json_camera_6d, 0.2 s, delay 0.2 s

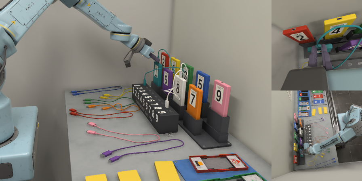R 86 -138 1202, 76 51 40, 27 31 -91, 11. Base. Camera 1212, 3 -95 -31
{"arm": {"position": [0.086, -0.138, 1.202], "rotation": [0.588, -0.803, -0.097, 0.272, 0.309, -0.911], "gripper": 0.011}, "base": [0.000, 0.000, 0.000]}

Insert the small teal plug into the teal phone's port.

{"arm": {"position": [0.086, -0.139, 1.204], "rotation": [0.588, -0.803, -0.097, 0.272, 0.309, -0.911], "gripper": 0.021}, "base": [0.000, 0.000, 0.000]}
